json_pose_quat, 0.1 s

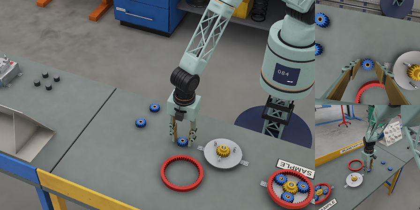R 802 -315 35, 0 1 -100, -2 100 1, 61. Camera 1998 112 1479, -65 -30 -70, -41 91 -1
{"arm": {"position": [0.802, -0.315, 0.035], "rotation": [0.002, 0.009, -1.000, -0.003], "gripper": 0.061}}

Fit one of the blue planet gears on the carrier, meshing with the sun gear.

{"arm": {"position": [0.802, -0.315, 0.029], "rotation": [0.000, 0.005, -1.000, 0.001]}}
